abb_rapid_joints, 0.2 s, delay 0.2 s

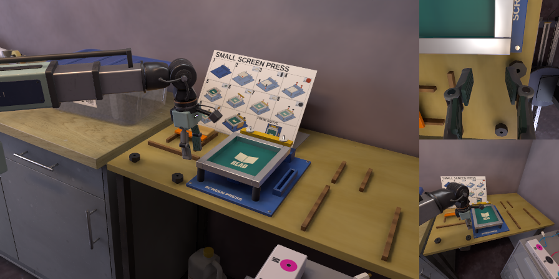R joints 50 94 85 86 -2 -86 -141, 474 -506 87, 6 -12 -99, -100 -3 -6, 45. Torso joints 681. Base. Camera -400 -1052 644, 78 44 -45, 51 -86 4
MoveAbsJ [49.5,93.8,85.4,86.5,-1.6,-86.3,-141.1], vmax, fine, tool0;
g_MoveTo 44.7;
Set_torso [681.1];
Set_base [0.0,0.0,0.0];

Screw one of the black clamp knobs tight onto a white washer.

MoveAbsJ [52.7,92.5,78.8,79.9,0.0,-92.6,-135.8], vmax, fine, tool0;
Set_base [0.0,-0.1,0.0];
